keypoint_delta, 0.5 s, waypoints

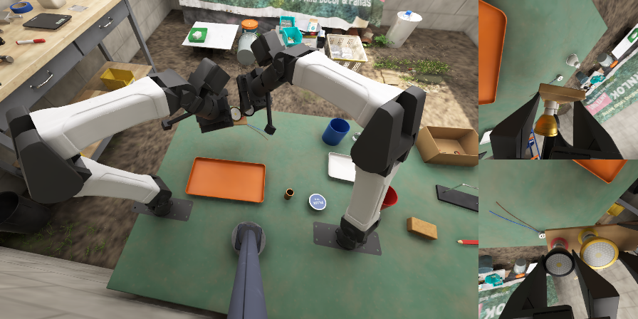R 30 465 477, -45 80 41, -85 -25 -45, 48. L -101 461 443, 23 79 57, -19 -54 82, 59. Camera 1430, 0 85 52, 100 0 0

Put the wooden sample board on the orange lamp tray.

R508508510480505478489487497 L499500500500504495498499502
